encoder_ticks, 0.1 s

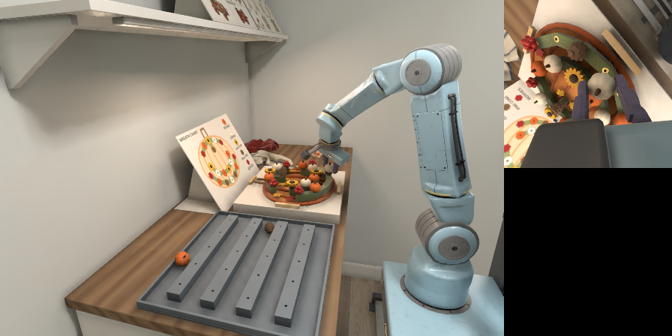R joints -6 8 -44 120 -30 43 92, 381 -284 989, 9 -42 -90, -79 52 -32, 35. Torso joints 408. Base. Camera 291 802 1363, 30 -89 -34, -95 -31 -4
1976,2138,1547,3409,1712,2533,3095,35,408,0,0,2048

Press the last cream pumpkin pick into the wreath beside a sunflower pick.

1972,2167,1532,3419,1694,2497,3138,0,408,0,0,2048
